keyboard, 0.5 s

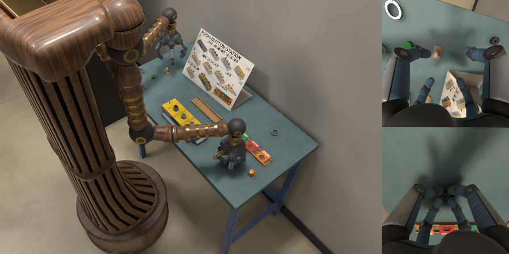R 207 1439 923, -1 100 0, 12 0 99, 23, tips 0 -22 179, 22 0 179, 0 21 179, -22 0 179. L -106 1352 1629, 0 100 -1, -11 1 99, 107, tips 0 67 179, 60 0 179, 0 -59 179, -60 0 179. Base. Camera 1458, 1 78 62, 100 -1 0

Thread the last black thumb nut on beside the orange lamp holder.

R> r18 w1 q2 x19 thumb 0 8 -4 index -12 0 -6 middle -1 -13 -7 ring 12 0 -6 L> d37 f6 w118 q19 x43 thumb 0 -19 0 index -19 0 0 middle 0 18 0 ring 19 0 0
